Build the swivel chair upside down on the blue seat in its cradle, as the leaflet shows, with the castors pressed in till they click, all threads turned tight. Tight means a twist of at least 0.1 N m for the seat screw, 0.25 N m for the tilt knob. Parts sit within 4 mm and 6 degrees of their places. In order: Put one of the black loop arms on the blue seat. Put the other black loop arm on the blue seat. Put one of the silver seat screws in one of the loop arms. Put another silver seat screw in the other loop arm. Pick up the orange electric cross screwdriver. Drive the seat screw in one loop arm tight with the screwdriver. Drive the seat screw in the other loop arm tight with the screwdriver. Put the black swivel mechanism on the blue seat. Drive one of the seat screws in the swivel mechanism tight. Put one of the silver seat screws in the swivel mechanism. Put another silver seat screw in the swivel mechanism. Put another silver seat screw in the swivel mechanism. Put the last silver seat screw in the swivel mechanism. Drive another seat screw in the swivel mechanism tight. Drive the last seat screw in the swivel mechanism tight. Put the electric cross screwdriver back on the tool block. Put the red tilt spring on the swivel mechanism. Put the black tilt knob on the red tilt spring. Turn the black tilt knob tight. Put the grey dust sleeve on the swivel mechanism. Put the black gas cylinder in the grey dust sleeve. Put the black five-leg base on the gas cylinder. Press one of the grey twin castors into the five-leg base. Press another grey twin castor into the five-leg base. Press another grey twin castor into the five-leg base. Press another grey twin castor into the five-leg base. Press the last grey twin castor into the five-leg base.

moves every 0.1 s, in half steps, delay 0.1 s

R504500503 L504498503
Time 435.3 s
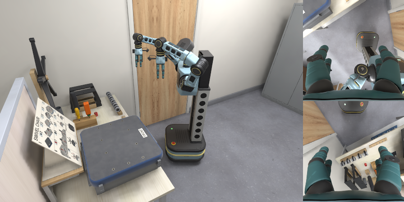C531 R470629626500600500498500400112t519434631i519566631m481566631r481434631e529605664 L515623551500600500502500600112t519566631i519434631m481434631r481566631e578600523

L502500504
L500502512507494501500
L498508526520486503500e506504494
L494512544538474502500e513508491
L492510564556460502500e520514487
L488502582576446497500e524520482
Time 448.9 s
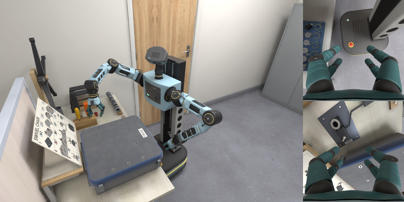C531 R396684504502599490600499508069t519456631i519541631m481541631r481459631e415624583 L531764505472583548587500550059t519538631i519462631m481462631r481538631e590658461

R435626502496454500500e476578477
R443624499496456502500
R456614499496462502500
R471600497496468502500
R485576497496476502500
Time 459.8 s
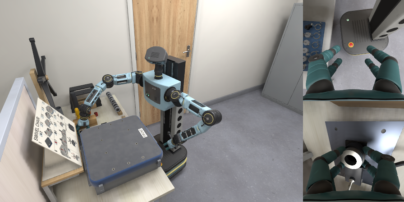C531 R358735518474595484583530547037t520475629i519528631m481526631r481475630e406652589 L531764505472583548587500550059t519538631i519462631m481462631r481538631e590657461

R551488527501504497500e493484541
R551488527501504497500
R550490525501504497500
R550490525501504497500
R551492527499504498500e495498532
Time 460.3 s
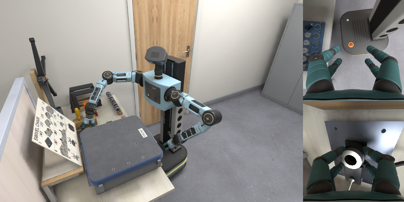C531 R367734523474596486585530544037t520475629i519528631m481526631r481475630e404648597 L531764505472583548587500550059t519538631i519462631m481462631r481538631e589657461

R550492525499504498500e496502534
R548492526499504498500e497502531
R538492527e497500529
R527494529499502498500t498522493i501457477m501460478r501536483
R515496528i501457477m501460478r501536483
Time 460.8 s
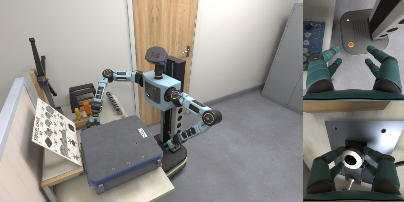C531 R376734528473595487586530541037t520475629i519528631m481526631r481475630e404648603 L531764505472583548587500550059t519538631i519462631m481462631r481538631e590657461

R508498527i501457477m501460478r501536483
R504500520i501457476m501460478r501536482
R503504514i501457476m501460478r501536482
Ri501457476m501460478r501536482
Ri501458477m501460478r502536482
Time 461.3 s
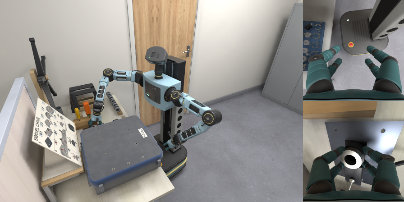C531 R377735532473595486586530541037t520475629i519527631m481526631r481475630e404648607 L531764505472583548587500550059t519538631i519462631m481462631r481538631e590657461

Ri501458477m502460478r502537482
Ri502458477m502460478r502537482
Ri502458477m502460478r502537482
Ri502458477m502460478r502537482
R502498504i502458477m502460478r502537482
Ri502458477m502460478r502537482
Ri502458477m502460478r502537482
Ri502458477m502460478r502537482
Ri502458477m502460478r502537482
Ri502458476m502460478r502537482
R502504504502500499500t499512497i501476492m501478492r501520494
Rt500501500i500500501m500501500r500501500
Rt500498500i500502500m500502500r500498500
Rt500496500i500504500m500504500r500496500
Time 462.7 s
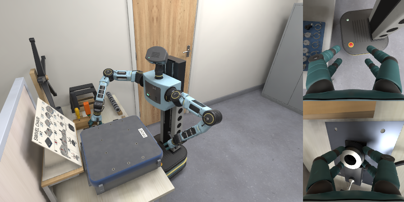C531 R377735532473595486586530541040t520473630i519529631m481528631r481473630e404648607 L531764505472583548587500550059t519538631i519462631m481462631r481538631e589658461

Rt499490500i500510499m500511500r500489500
Rt499488501i500511500m500513500r500487501
Rt498488501i500507500m500510500r500488501
Rt499496501m500504500r500494500
Rr500499500
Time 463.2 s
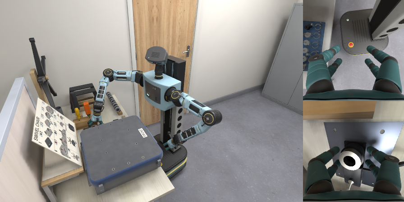C531 R377736532474596487586529541064t518459631i519539631m481540631r481459631e404649606 L531764505472583548587500550059t519538631i519462631m481462631r481538631e589658461

Rt500502500r500502500
R500498500
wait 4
R504486503t500494500i500506500m500506500r500494500
R506474503t500483500i500517500m500516500r500483500
R510464501m500516500
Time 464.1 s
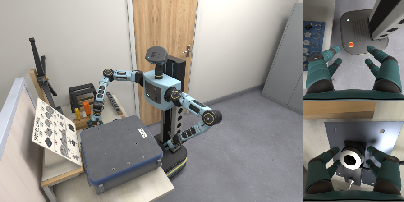C531 R377734532474596487586529541074t518454631i519544631m481545631r481455631e404648607 L531764505472583548587500550059t519538631i519462631m481462631r481538631e589658461

R511460503
R510458501
R513456502
R514446501
R521436500
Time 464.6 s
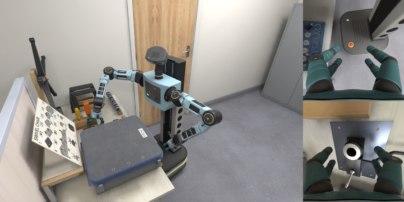C531 R380724532474596487586530541096t518444631i519556631m481556631r481444631e404644610 L531764505472583548587500550059t519538631i519462631m481462631r481538631e589658461

R523426501e508466514
R526420502e508464511
R527412503500506500500e510462515
R524404507499514498500e511462517
R511404517499520498500
